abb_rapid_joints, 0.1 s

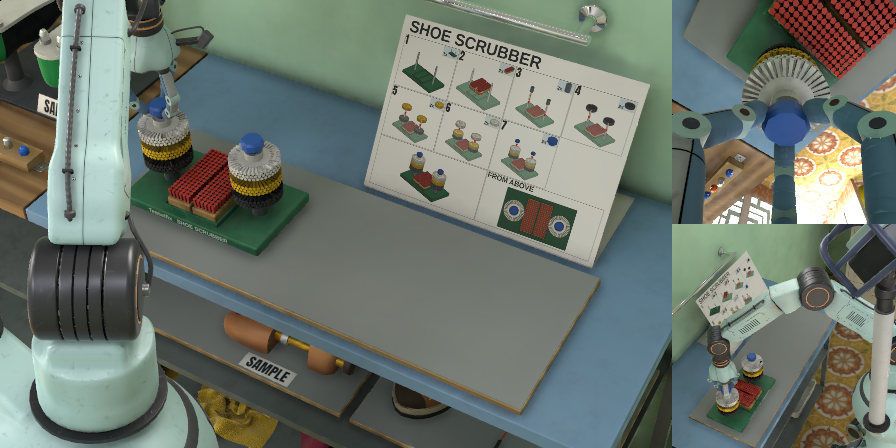R joints -45 39 81 -6 54 -153, 401 414 188, 0 1 -100, -93 -37 0, 30, tips 0 -22 146, 22 12 146, -19 11 146. Torso joints 280. Base. Camera -464 -836 1274, 52 52 -68, 68 -73 -4
MoveAbsJ [-44.9,38.8,81.2,-6.1,54.5,-153.2], vmax, fine, tool0;
g_MoveTo 30.2;
Set_thumb [0.0,-22.4,146.0];
Set_index [21.7,12.3,145.5];
Set_middle [-18.9,11.3,146.4];
Set_torso [280.3];
Set_base [0.0,0.0,0.0];

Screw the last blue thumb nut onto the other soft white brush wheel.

MoveAbsJ [-44.8,39.0,81.0,-6.3,54.4,-126.6], vmax, fine, tool0;
g_MoveTo 15.1;
Set_thumb [0.0,-11.1,141.6];
Set_index [6.6,3.6,138.5];
Set_middle [-2.3,3.1,138.5];
Set_base [-0.1,0.0,0.0];
